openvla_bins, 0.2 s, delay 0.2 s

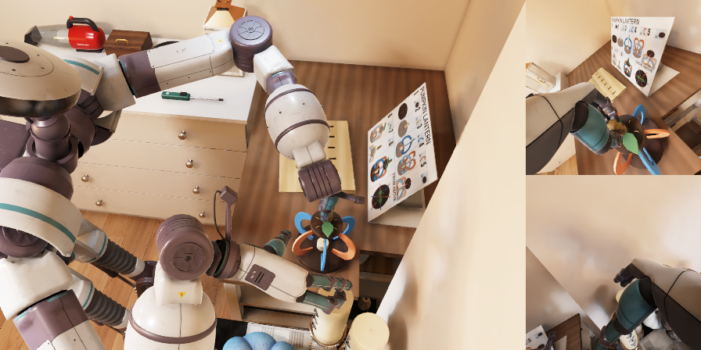R 91 159 797, 56 -1 83, 67 58 -46, 119, tips 21 -14 152, 30 130 154, 6 130 155. L 178 100 1232, -1 72 70, -26 67 -70, 15, tips 21 -37 153, 34 -78 155, 9 -67 154. Base. Camera 1253, -3 -62 -79

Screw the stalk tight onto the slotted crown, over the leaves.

128 128 128 128 128 128 255 128 128 128 128 128 128 128 128 128 128 128 128 130 162 172 0 128 128 128 128 128 128 128 129 128 128 128 128
